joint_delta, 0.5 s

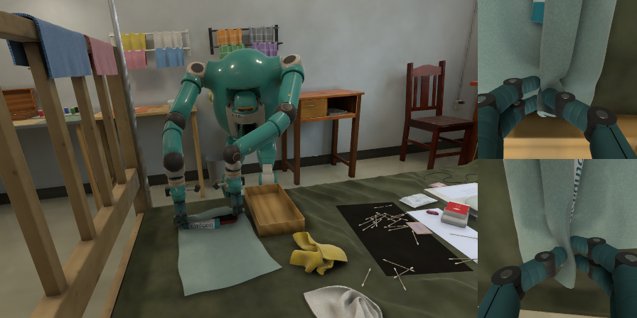R joints 79 27 -34 42 45 -83 1, 606 -216 65, -9 -3 -100, 94 33 -10, 1, tips 0 2 142, 12 19 145, -12 22 146. L joints 89 14 -66 45 65 -75 68, 542 -15 66, -9 -3 -100, -94 -33 10, 0, tips 0 -8 141, 12 -26 147, -12 -23 146. Torso joints 316. Base. Camera 1486 151 597, -94 -14 -32, -12 99 -6

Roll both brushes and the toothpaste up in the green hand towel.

R540470501401502540458499t500520485i500481492m500478492 L512479508431505516457500t500482487i500524491m500520492
